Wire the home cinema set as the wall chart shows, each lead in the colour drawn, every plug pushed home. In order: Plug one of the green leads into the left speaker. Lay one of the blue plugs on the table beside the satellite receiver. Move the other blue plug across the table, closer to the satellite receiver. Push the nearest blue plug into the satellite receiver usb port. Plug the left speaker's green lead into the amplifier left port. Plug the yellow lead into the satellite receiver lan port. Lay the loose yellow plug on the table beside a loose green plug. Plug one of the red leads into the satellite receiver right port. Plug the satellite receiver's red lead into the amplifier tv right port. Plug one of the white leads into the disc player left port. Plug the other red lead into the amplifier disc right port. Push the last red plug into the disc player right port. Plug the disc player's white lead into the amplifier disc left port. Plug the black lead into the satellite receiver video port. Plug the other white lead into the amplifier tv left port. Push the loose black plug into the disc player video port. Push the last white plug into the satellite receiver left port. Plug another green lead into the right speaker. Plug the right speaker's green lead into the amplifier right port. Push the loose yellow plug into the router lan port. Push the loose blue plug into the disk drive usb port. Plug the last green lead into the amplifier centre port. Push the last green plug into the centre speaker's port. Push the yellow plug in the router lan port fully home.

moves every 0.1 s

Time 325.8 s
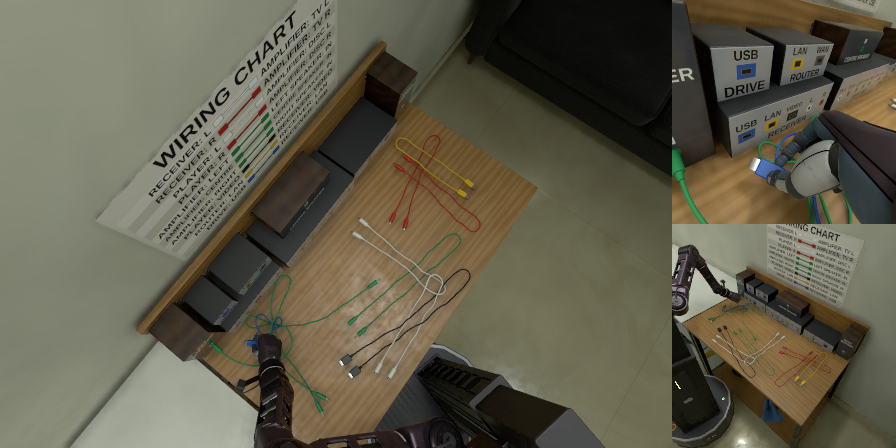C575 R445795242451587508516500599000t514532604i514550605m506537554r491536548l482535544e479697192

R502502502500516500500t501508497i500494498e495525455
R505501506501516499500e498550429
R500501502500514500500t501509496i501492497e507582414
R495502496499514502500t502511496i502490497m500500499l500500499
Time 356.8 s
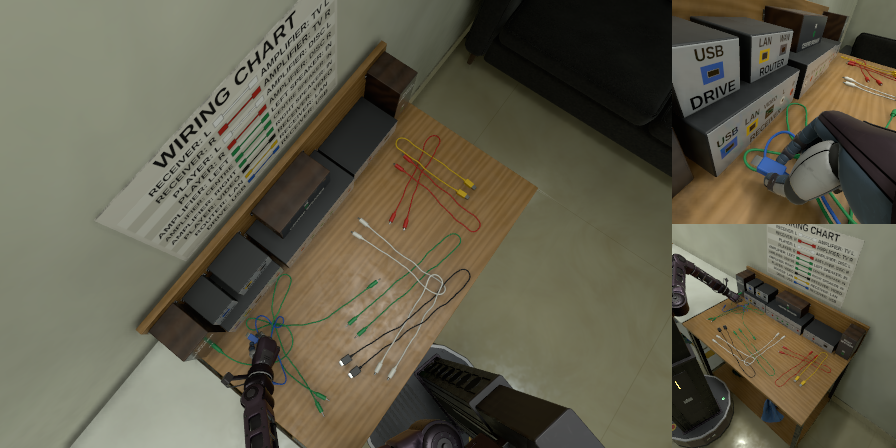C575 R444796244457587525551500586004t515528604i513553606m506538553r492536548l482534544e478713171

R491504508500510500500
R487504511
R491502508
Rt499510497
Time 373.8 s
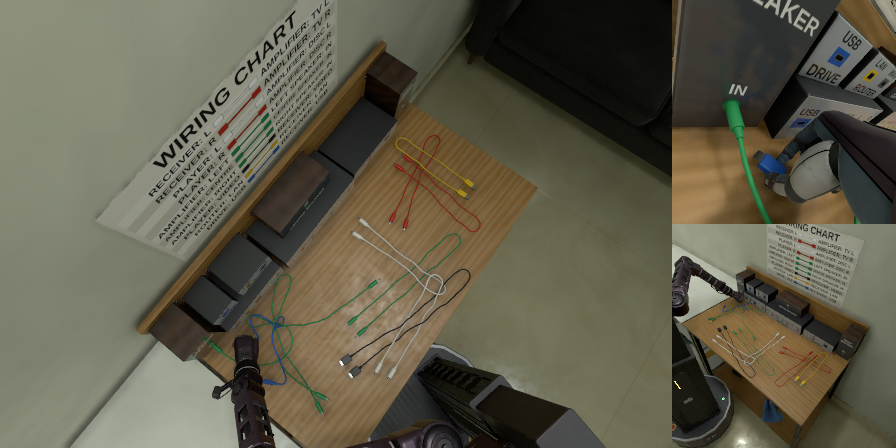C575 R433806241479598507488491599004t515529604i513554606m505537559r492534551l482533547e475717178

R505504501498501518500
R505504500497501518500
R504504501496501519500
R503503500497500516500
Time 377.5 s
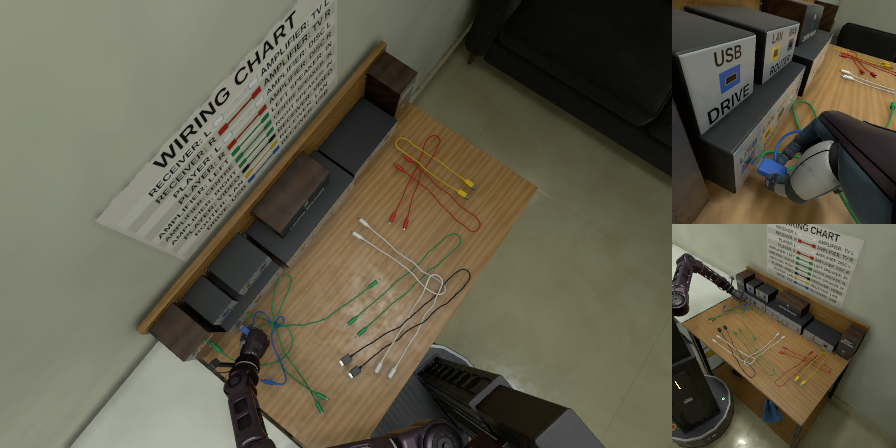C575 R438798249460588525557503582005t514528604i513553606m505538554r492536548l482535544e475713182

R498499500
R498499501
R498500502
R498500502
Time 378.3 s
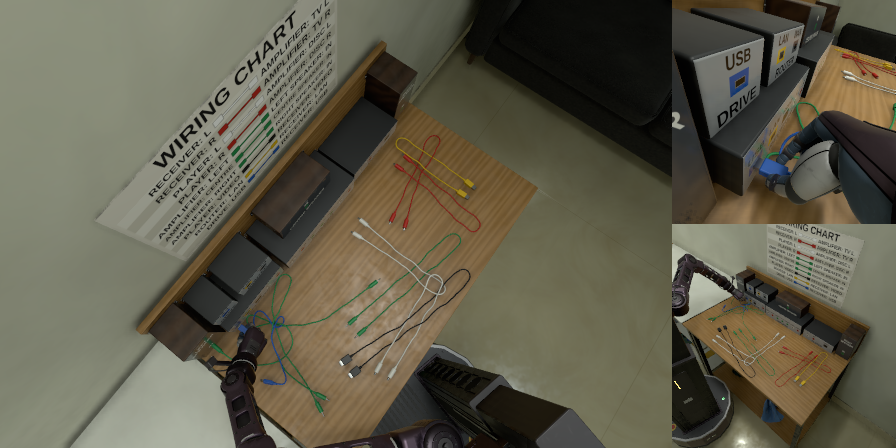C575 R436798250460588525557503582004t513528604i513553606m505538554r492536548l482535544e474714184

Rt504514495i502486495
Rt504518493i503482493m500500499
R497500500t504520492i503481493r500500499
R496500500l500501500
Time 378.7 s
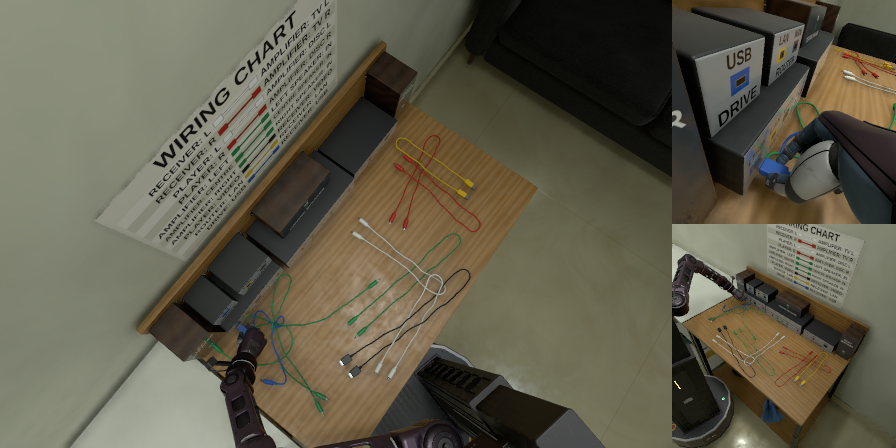C575 R436798250460588525558503582003t514529604i513553606m506538553r492536548l482535543e474714184

hold
hold
hold
R495500501t505523490i505476490
R494500501t505524489i505475489
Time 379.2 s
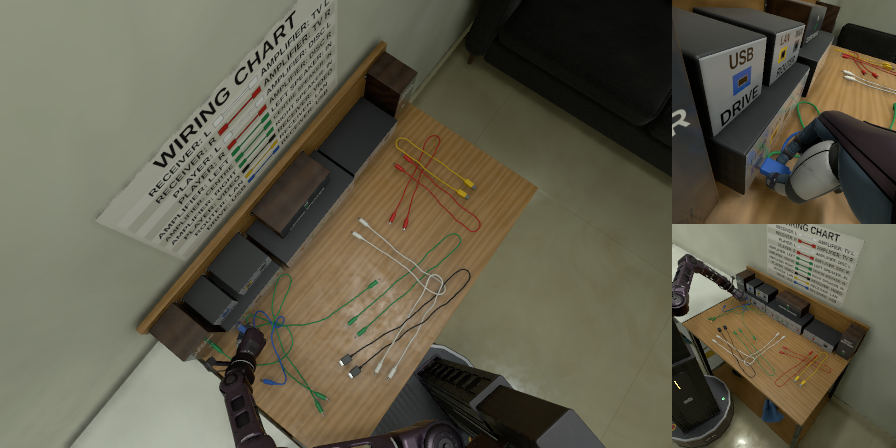C575 R435798250461588525558503582003t513530604i513553606m506538553r492536547l481535543e474714184

hold
R495500501
hold
hold
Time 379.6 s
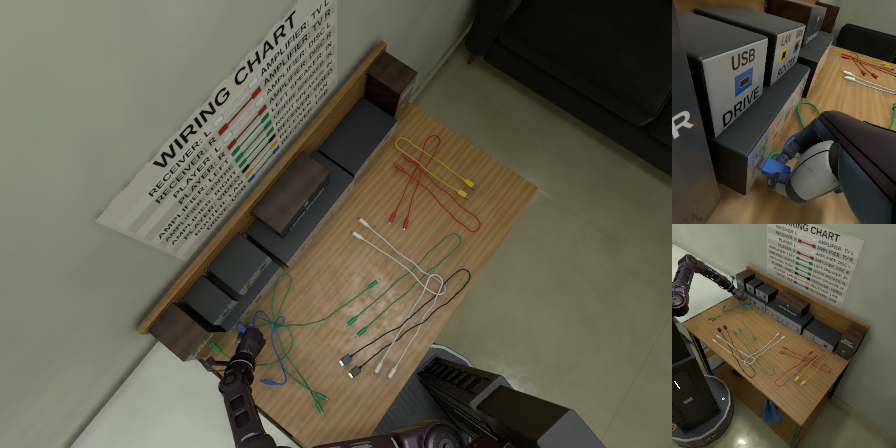C575 R435798250461588525558502581003t513530604i513553606m506538553r492536547l481535543e474714185

R494500501t507527486i506471486
R492500501t507528485i506470485
hold
hold
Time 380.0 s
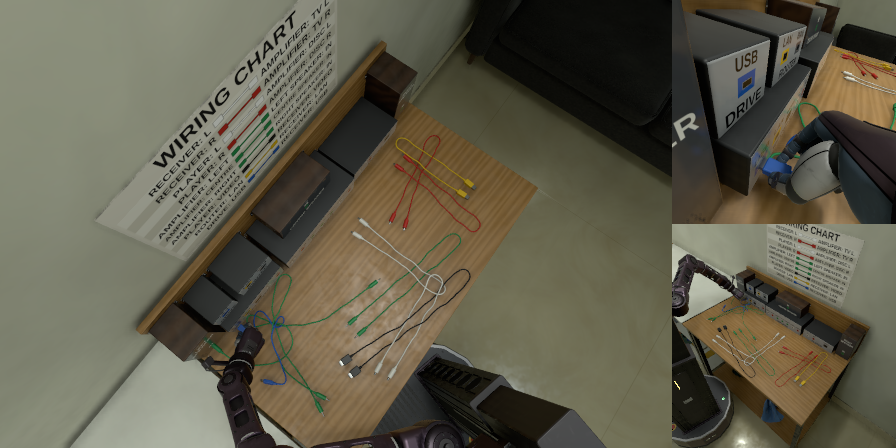C575 R435798250461588525558502581002t512531603i512554606m506538553r492536547l481535543e474714185

Rt508527486
hold
hold
R492501500i507468484
R491501500t509528485
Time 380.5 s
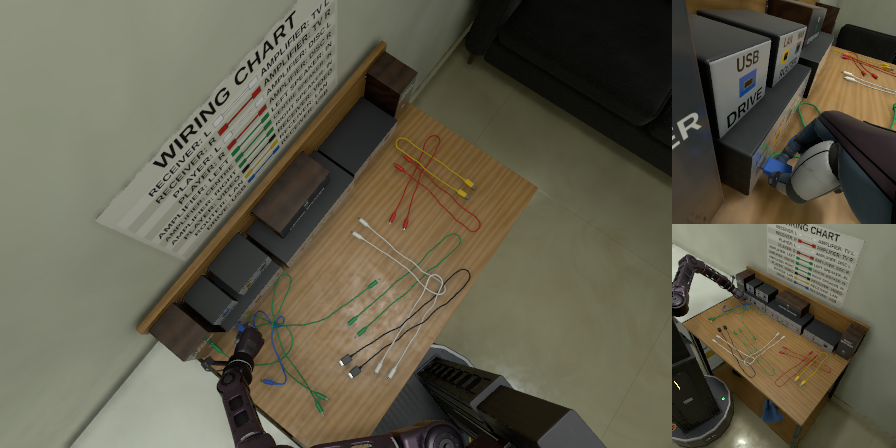C575 R434798250461588525558502581002t513531603i512554606m506538553r492536547l481535543e474715185

hold
hold
R495500499t502522488i507468484
hold
R495500499
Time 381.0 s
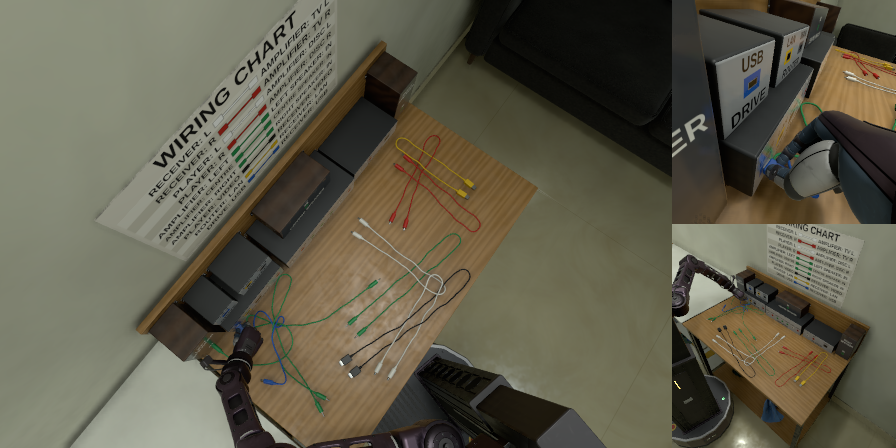C575 R434798251461588525558503581000t518535602i513553606m506538553r492536547l481535543e474715186

hold
Rt501518491i505476489
R498501500501500501500t500506498i501491498
R501501502t500499500i500501500
R502501503501500501500t500497500i500503500
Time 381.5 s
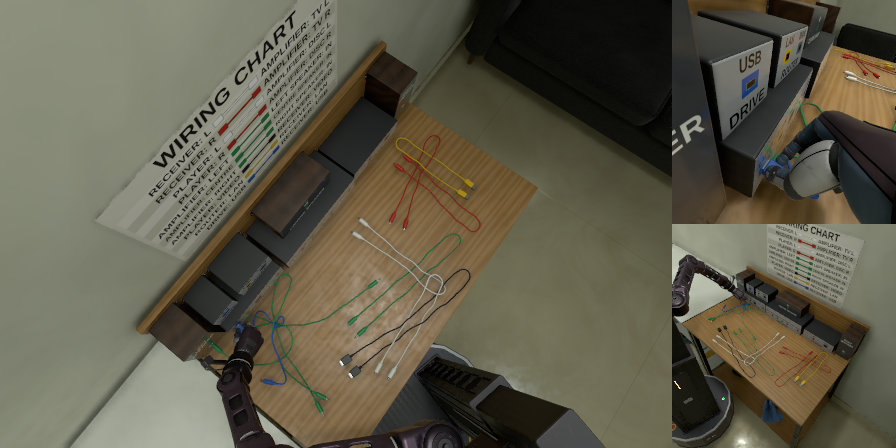C575 R434798251460588526558502581000t518533603i513554606m506538553r492536547l481535543e474715185

R503501502502501500500t500495500i500505500
R504499500502501500500t497487501i500508499m500499504r500500503l501498502
R505495498502501500500t495485502i500504500m500500505r500499503l500499502
R507489495501501501500t493485502m500500506r500498506l500499503
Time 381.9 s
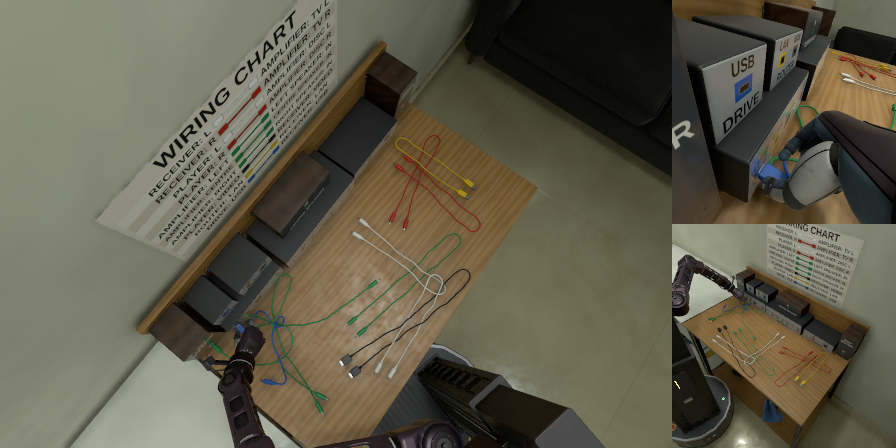C575 R435797251460587529559501580015t515521604i513560605m506537557r492535550l482534545e474715183

R510484492501501501500t495492501m500500505r500499503l500499502
R513479490501501500500t498500500m500499504r500500503l501498503
R514477490t500503500r500500502l501499503
R510484494m500500502l501499502
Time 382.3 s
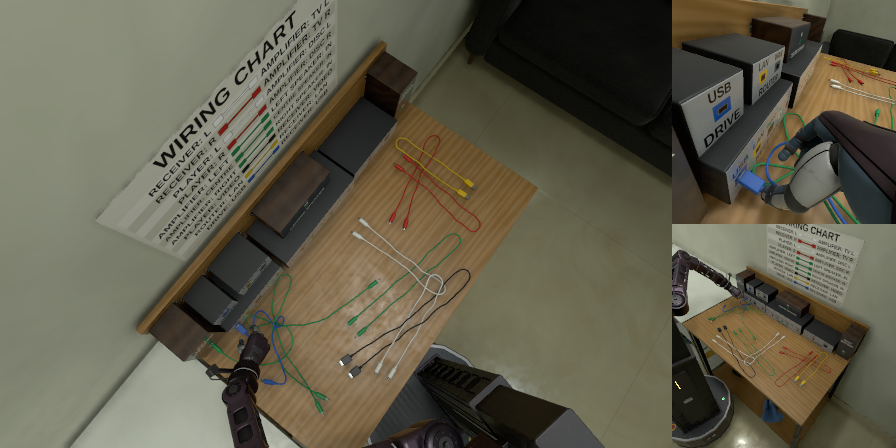C575 R440788248460587530560500580017t512518605i513560606m506536561r492534554l482532548e477708178

R504494498r500500502l500500502
hold
Rr500500501
R501501500t500505500i500493500
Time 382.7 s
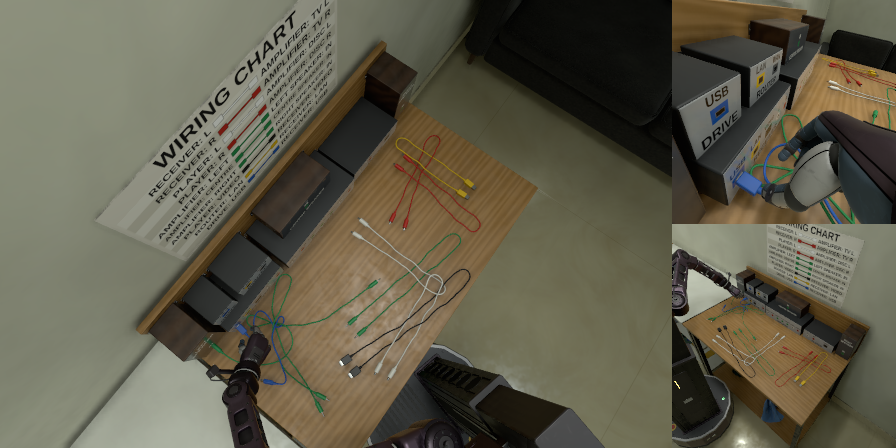C575 R440788247460587530560500580016t512519605i513560606m506537562r492534555l482532550e478706177

R500509500500501500500
R498517501500503500500t500505500
R497520502501506500500t501505499i501494498
R497518501500509501500t500502500i500500499
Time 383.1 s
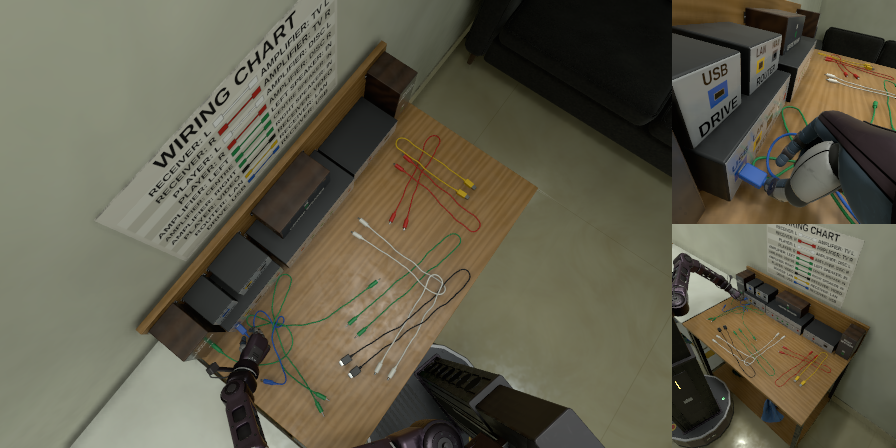C575 R439795248462587533565499576006t513525604i513551605m506537562r492534555l482532550e476712178

R499515501500508501500i500501500
R499511501500506500500
R500506500
hold
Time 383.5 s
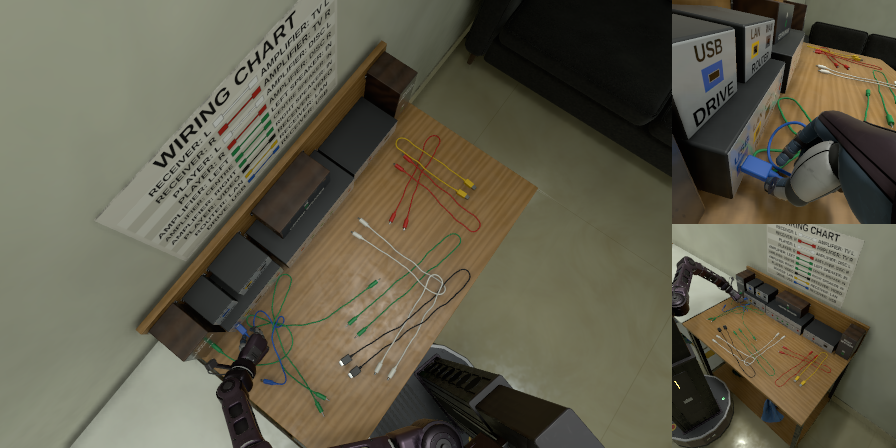C575 R439800249465587536571500571007t513525605i513553605m506537562r492534555l482532550e474718181

hold
hold
R500499500t500506500i500495500
hold
Rt500504500i500495500
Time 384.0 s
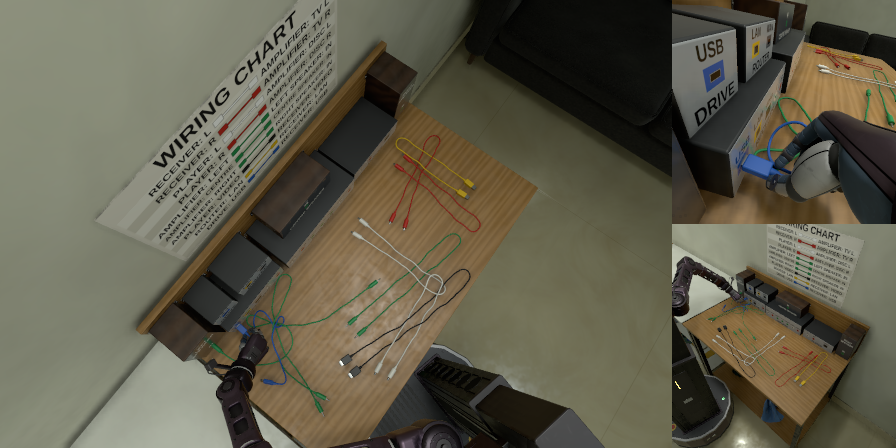C575 R438799248465587535571500571001t512529605i513549606m506537562r492534555l482532550e474718181

R501499501t501499500i501494500
R499499502i501495500
R496499502t501501499i501495499
R494499502t502510497i501493497m500500499
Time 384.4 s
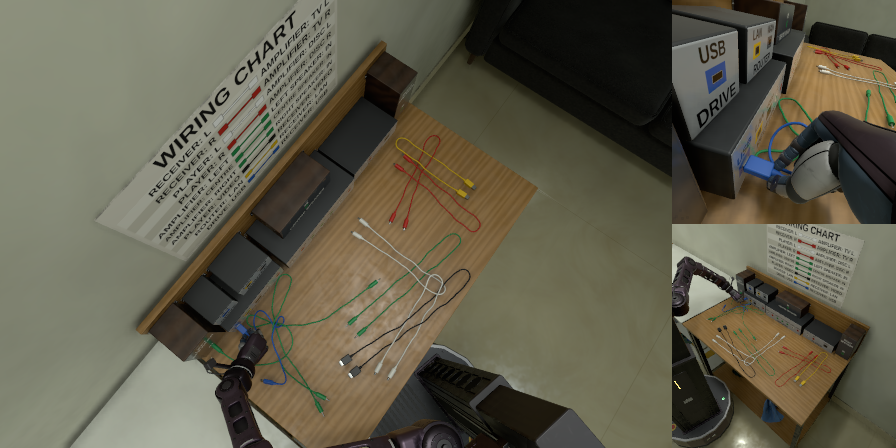C575 R438799249465587536571500571000t511528604i514546606m506537562r492534555l482532550e474718181

R492500503t503517495i503486494m500500497r500500497l501501498
R491500503t504521492i504480490
R489500502m500500497
R489501504m500500497r500500498l500500498
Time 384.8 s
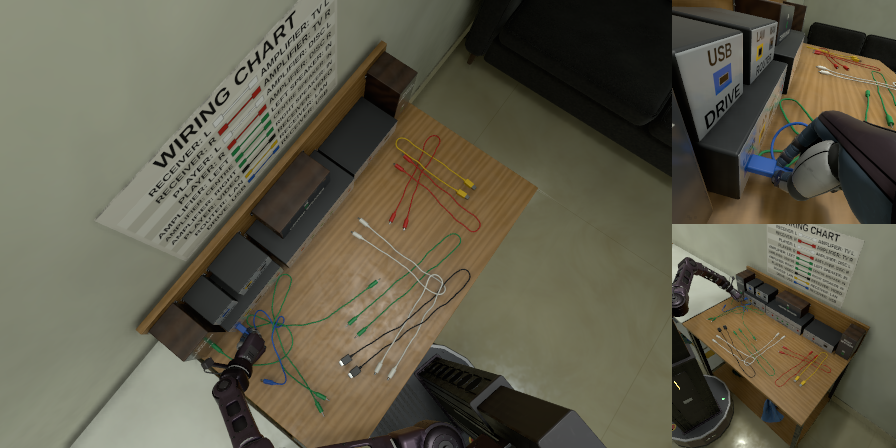C575 R437799249466587536572499570000t510535603i513549606m506537559r492534553l483533548e474719183

R490503505r500500498
R490502505m500500497r500500498l500500498
R489502505
Rm500500498r500500498l500500498
Rt505515494m500500498
hold
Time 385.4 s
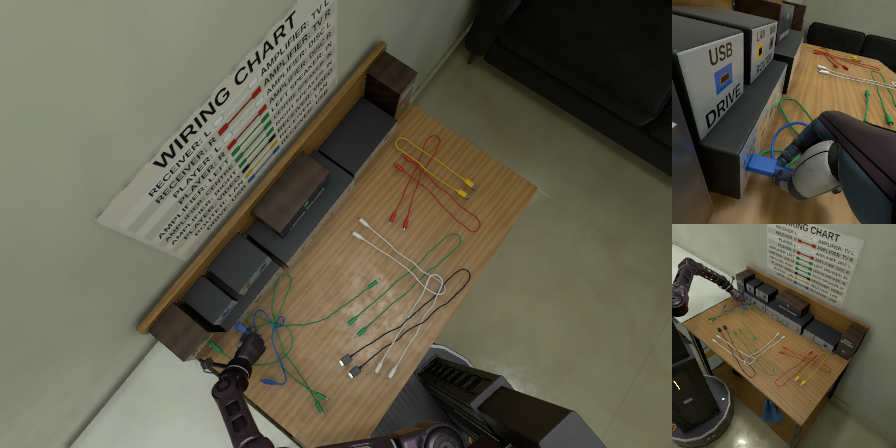C575 R437799249466587536572499569000t509535603i513549606m506537555r492534549l482533544e473720183

Rm500500498r499501498l500501499
R490502505
R496500503500497501500t505508497i503485494m500500501r500500501l500500501
R501499502500495501500t504495501i501499498m500500504r500499504l500499503
R503499501500494501500t503486501i500510499m499500507r500499507l501498504
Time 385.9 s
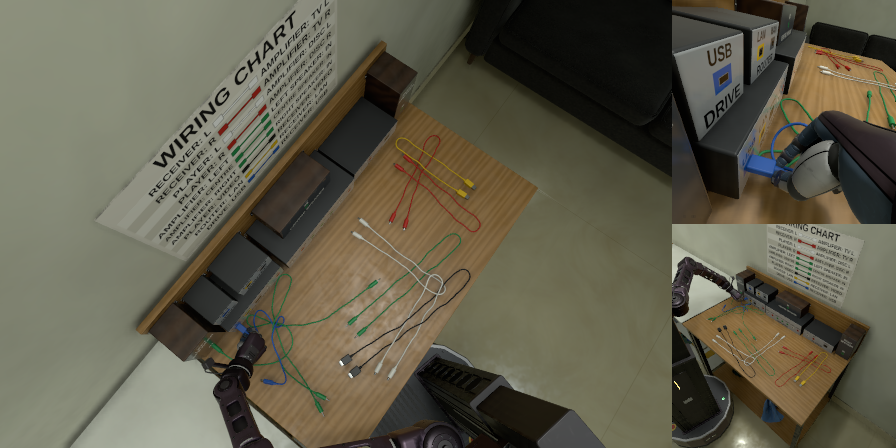C575 R437799249465587535570500571000t510533603i513548605m506537555r492534550l482533545e474718182

R504498500500494501500t502485501i499512500l500499505
R504495499501495501500t503485501i499513500
R504492498501495500500i499505500m500500502
R504488497500496500500t501499500i500501500
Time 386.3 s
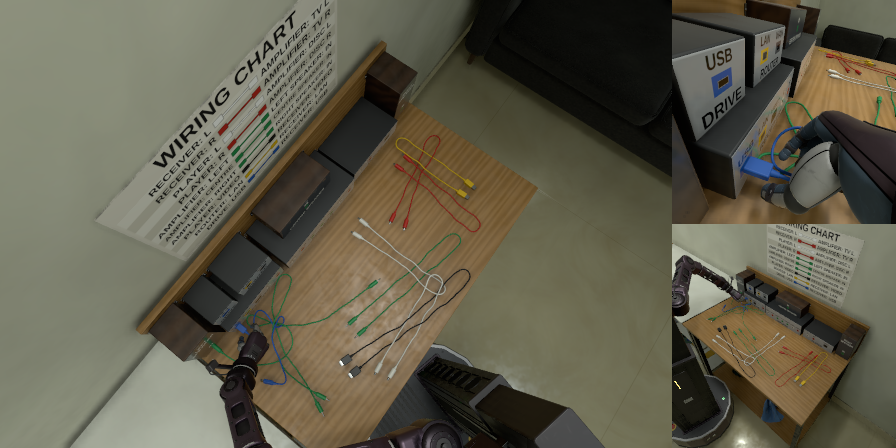C575 R438797249462586532564500577019t513517604i513561605m505537561r492534555l482532550e475716179

R506484497500496500500t499502500i500498500
R507479496500497500500m500500501
R507478495500498500500
R505485497
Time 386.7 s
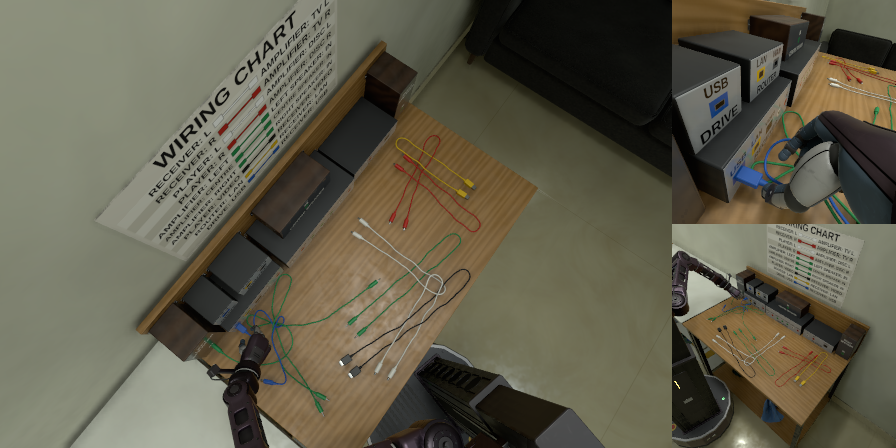C575 R440789247460587530560500580017t512519604i513560605m505537562r492534555l482532550e477708176

hold
hold
hold
R507495495t500504500i500496500
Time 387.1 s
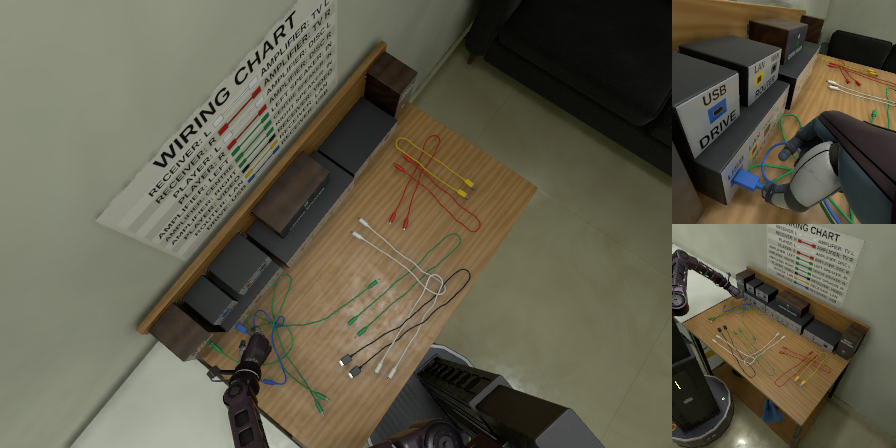C575 R441788247460587530560500580016t512519604i513560605m505537562r492534555l482532550e478707176

R514490489
R521485484t500504500i500496500
R525483481t500504499i500496499
R526482481t500499500i499500500
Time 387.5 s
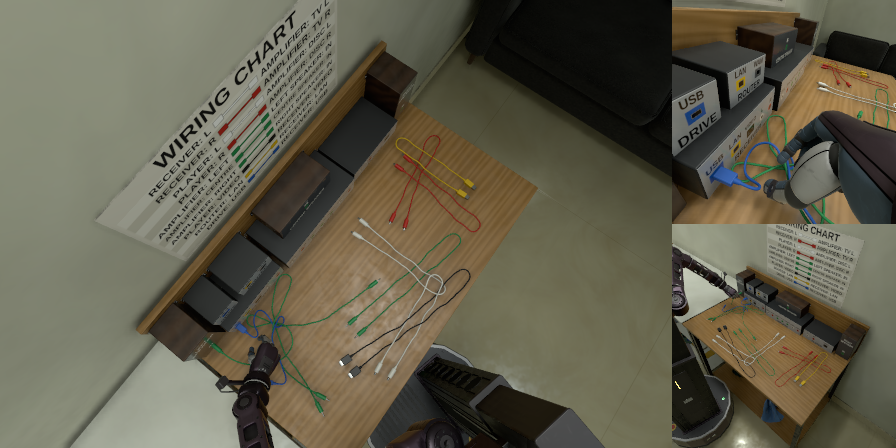C575 R449783241460586530560500580010t513524604i513555605m505537562r492534555l482532550e483701168

R524484483t501506499i501494499l501500499
R515490490t501513496i502488496m500500497r500500498l501501498
Rt500499500i500501500m500500501r500500501l501500500
Rm500500501r500500501l500500501
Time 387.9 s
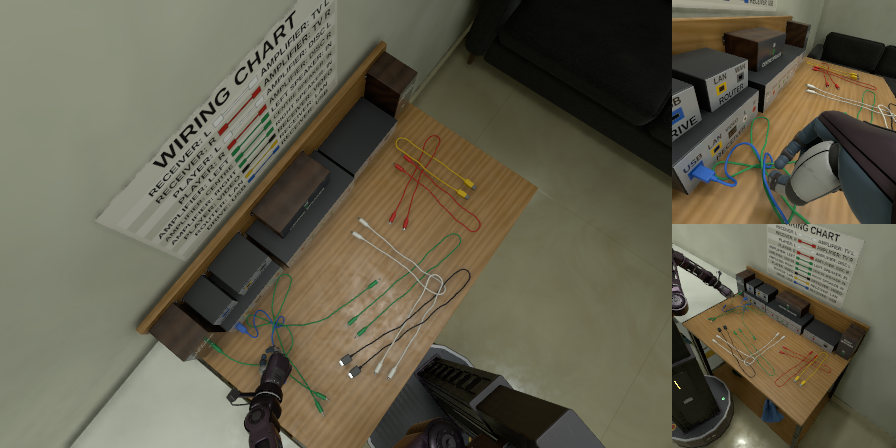C575 R455778236460586530560500580000t513532602i514547603m505537561r492534554l482533549e487696163

hold
Rt500497501i499503501 B500500499
B497499489
B492497473
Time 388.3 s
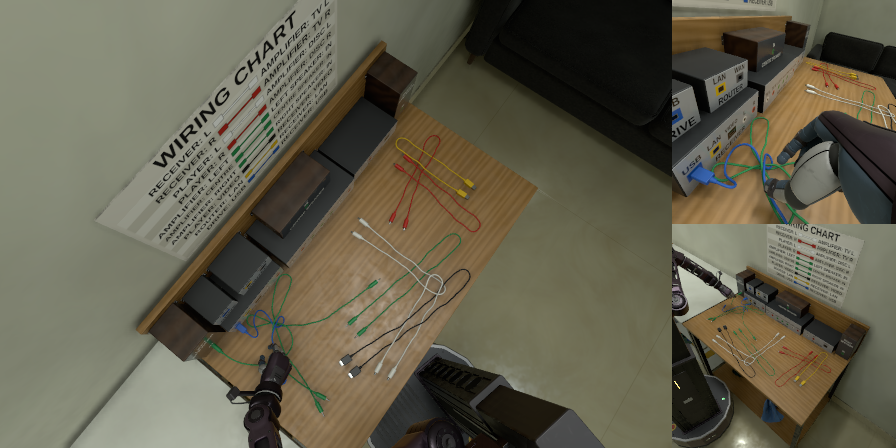C575 R456778238461587531561500579010t513524604i513555605m505537562r492534556l482533550e487696165

B486495456
B483493445
B481493440
B483494444
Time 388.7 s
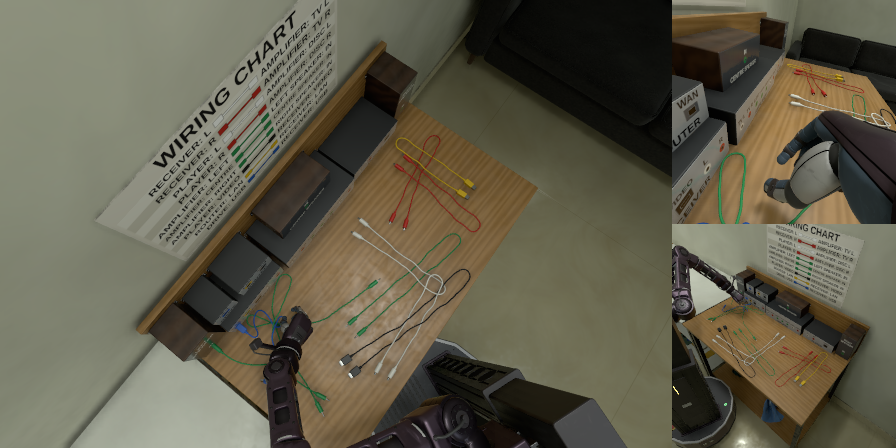C575 R472779265466587536573500568009t513524604i513555605m505537562r492534556l482533550e491696187

B486495453
B491497469
B496499487
hold
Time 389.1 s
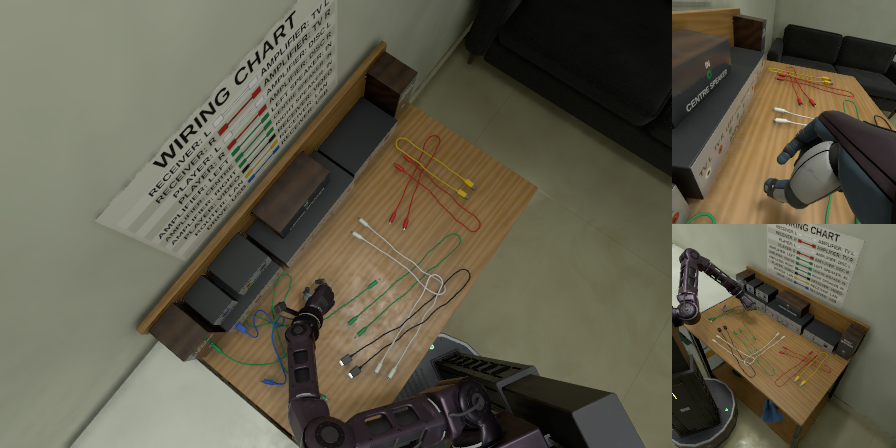C575 R484778280469587540579500561009t513524604i513555605m505537562r492534556l482533550e496696200

hold
R500500499
hold
hold
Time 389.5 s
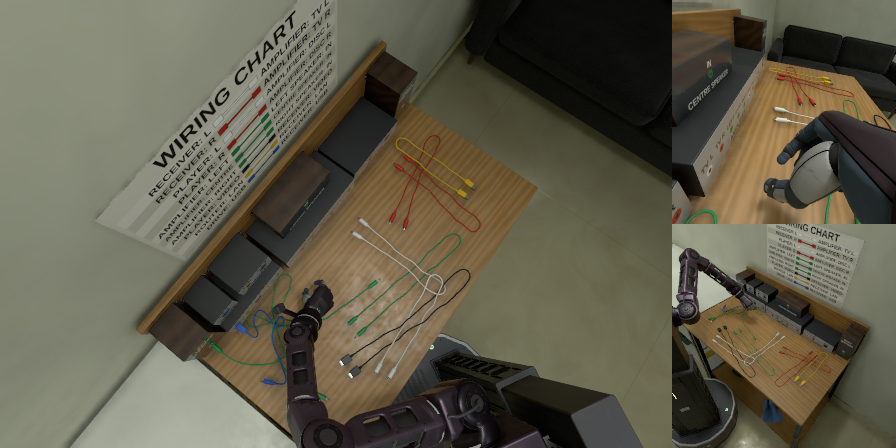C575 R483779279470587540579500561009t513524604i513555605m505537562r492534556l482533550e495696200

hold
R508502498500506500500
R516504498500513500500
R518505498500516500500
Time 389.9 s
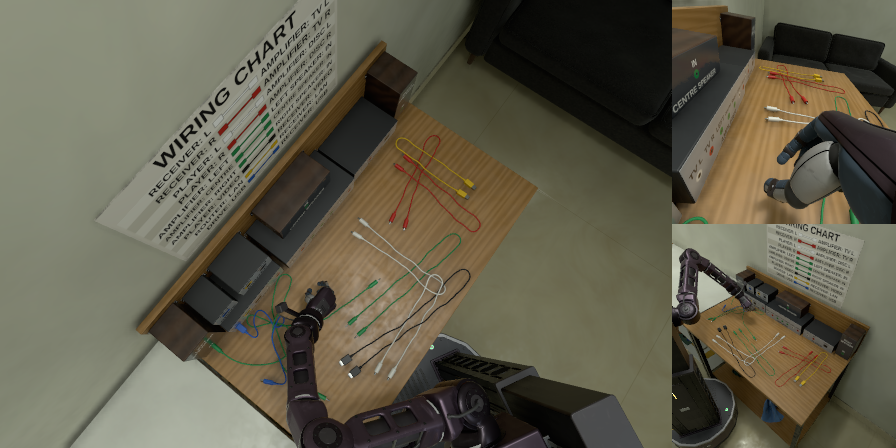C575 R487780279473587542585500553009t513524604i513555605m505537562r492534556l482533550e495696201

R517504498500518500500
R516504498500518500500
R514504498500518500500
R514504498500518500500
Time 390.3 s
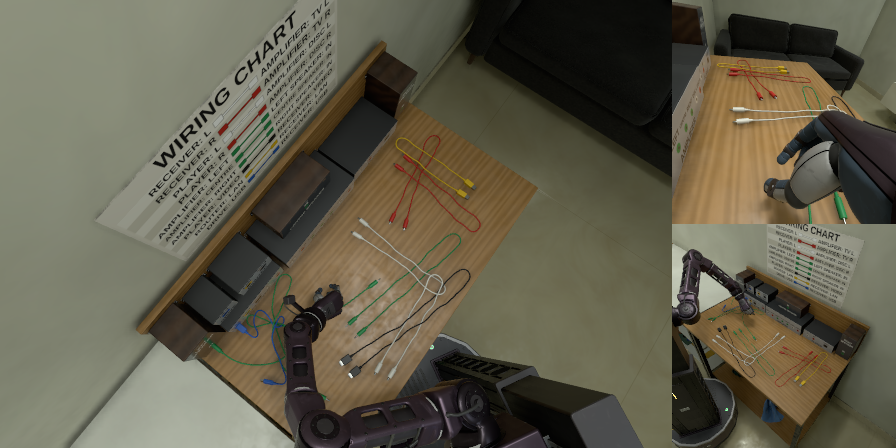C575 R494782278486587548596500529009t513524604i513555605m505537562r492534556l482533550e494698204

R513504498500518500500
R514503499500518500500
R513503499500517500500
R513503499500517500500
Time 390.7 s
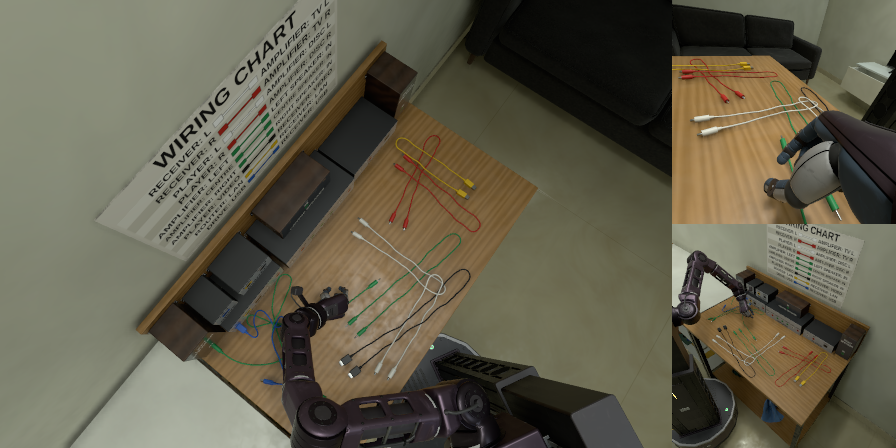C575 R500783278499587550600500503009t513524604i513555605m505537562r492534556l482533550e492700209

R512503499500518500500
R512503499500518500500
R513504499500518500500
R513504499500518500500
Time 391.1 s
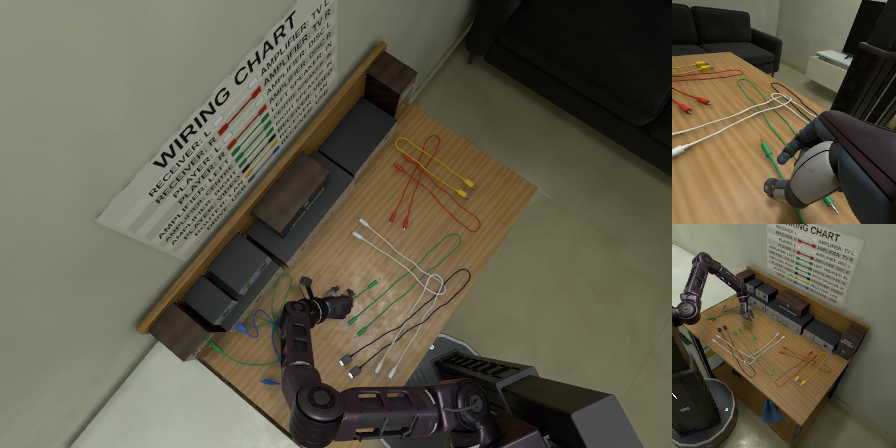C575 R505785277512586549597500476009t513524604i513555605m505537562r492534556l482533550e491702215

R513503499500518500500
R513503499500517500500e501502521
R513504499500517501500e501502521
R514504499500518501500e501504520
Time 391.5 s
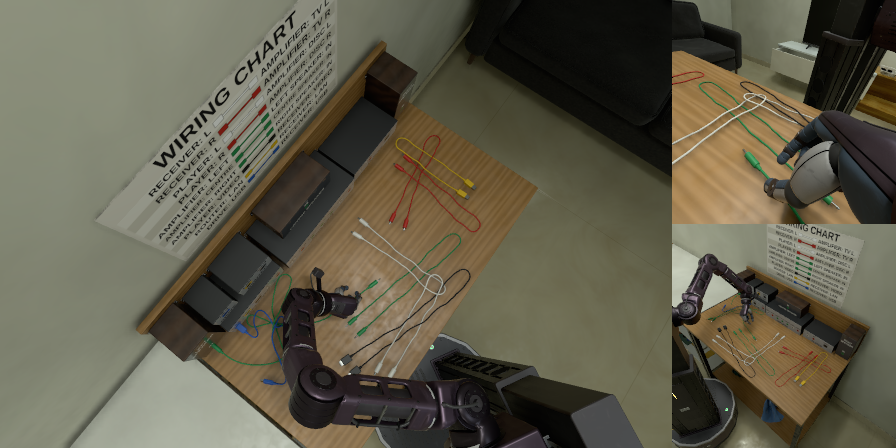C575 R511787277524587544587500451009t513524604i513555605m505537562r492534556l482533550e491703223

R515504500500518500500
R515506500500518500500
R515508501500517500500
R513511503500517500500
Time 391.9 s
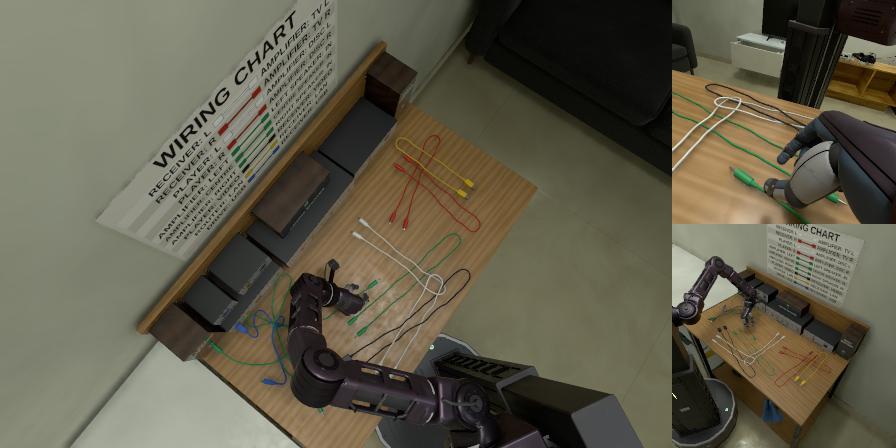C575 R517790277535586536571500430009t513524604i513555605m505537562r492534556l482533550e492706231

R511513504500515500500
R507508503500509500500
hold
hold
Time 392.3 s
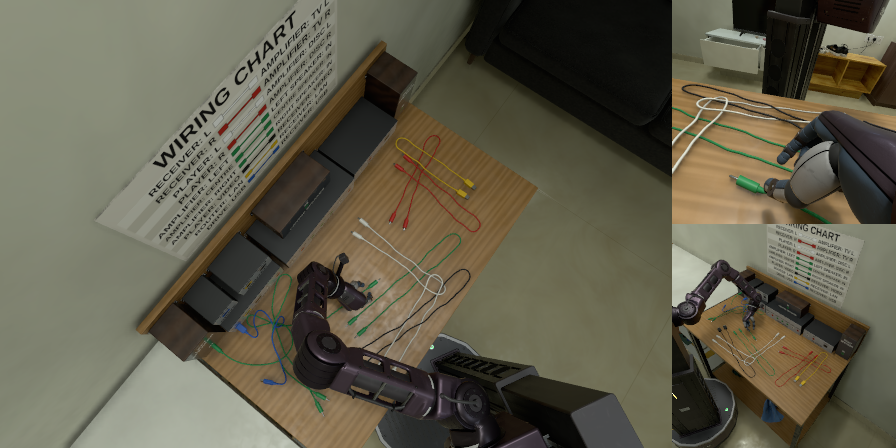C575 R520793278540586530560500420009t513524604i513555605m505537562r492534556l482533550e493709237

hold
R507511505500501500500
R513521510
R514524510500501501500
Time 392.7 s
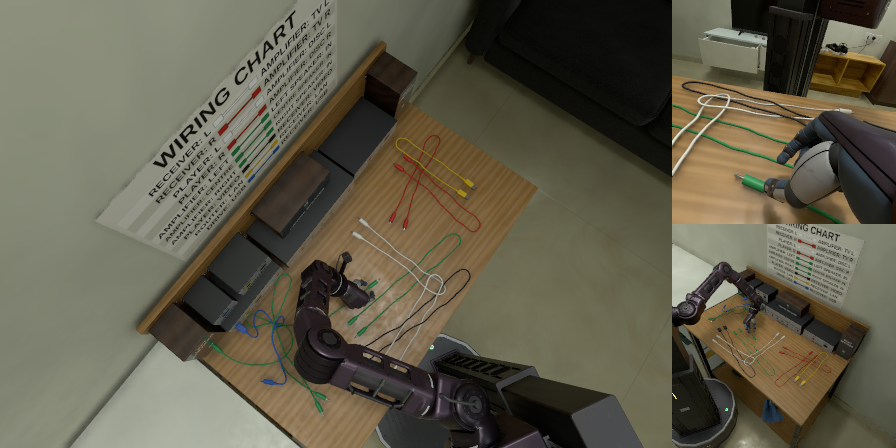C575 R523798280541586530560500420009t513524604i513555605m505537562r492534556l482533550e493713241

R510521507500501501500
R506517503
R503513501
R501508500
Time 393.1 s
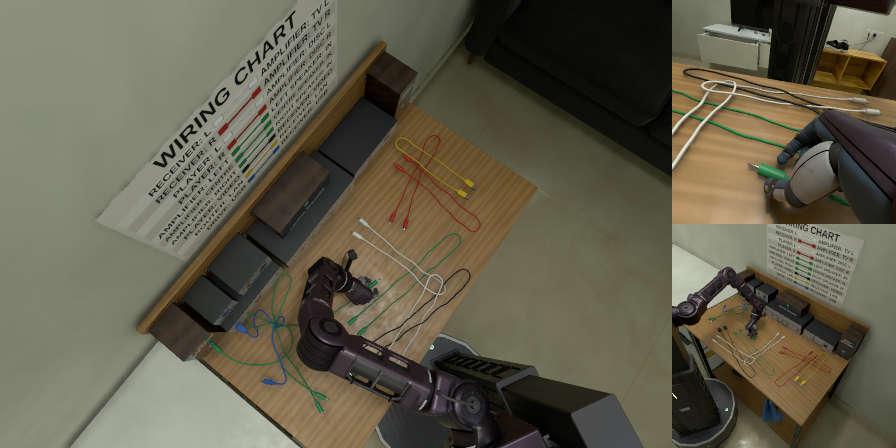C575 R526806283540587529559500419009t513524604i513555605m505537562r492534556l482533550e493719245

hold
hold
Rt499504500i500496500
hold
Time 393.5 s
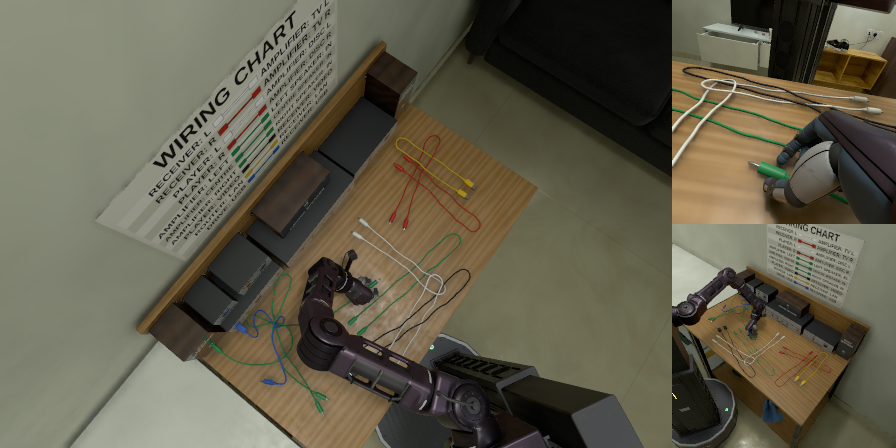C575 R526806282540587529559500419008t513525604i513554605m505537562r492534556l482533550e493719245

Ri500495500
Rt499504500i500494500
Rt499504500
Rt500504500i501493499
